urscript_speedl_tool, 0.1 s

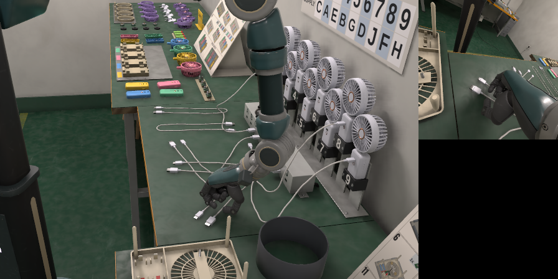R 53 653 778, -4 100 -6, -87 0 50, 6, tips 17 32 107, 18 62 108, 6 43 74, -10 40 66, -21 39 59. Base. Camera 1470, 2 51 86, 100 -4 0

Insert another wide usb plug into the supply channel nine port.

speedl(in_tool([0.000, 0.000, 0.000, 0.00, 0.00, 0.00]), a=5)
rq_move(239)
set_thumb([0.000, 0.000, 0.000])
set_index([0.000, 0.000, 0.000])
set_middle([0.000, 0.000, 0.000])
set_ring([0.000, 0.000, 0.000])
set_little([0.000, 0.000, 0.000])
set_base([0.000, 0.000, 0.00])
